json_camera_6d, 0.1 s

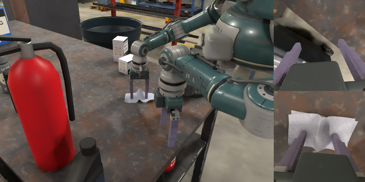R 10 23 999, -1 85 52, 100 -2 4, 55. L 88 117 627, -1 85 53, -13 -52 84, 80. Camera 1440, 1 -85 -53
{"right": {"position": [0.010, 0.023, 0.999], "rotation": [-0.044, -0.525, 0.850, 0.999, -0.017, 0.041], "gripper": 0.055}, "left": {"position": [0.088, 0.117, 0.627], "rotation": [-0.992, 0.062, -0.111, -0.127, -0.522, 0.843], "gripper": 0.080}}

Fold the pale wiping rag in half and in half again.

{"right": {"position": [0.004, 0.024, 0.999], "rotation": [-0.044, -0.525, 0.850, 0.999, -0.017, 0.042], "gripper": 0.062}, "left": {"position": [0.088, 0.117, 0.627], "rotation": [-0.992, 0.062, -0.111, -0.127, -0.522, 0.843], "gripper": 0.080}}
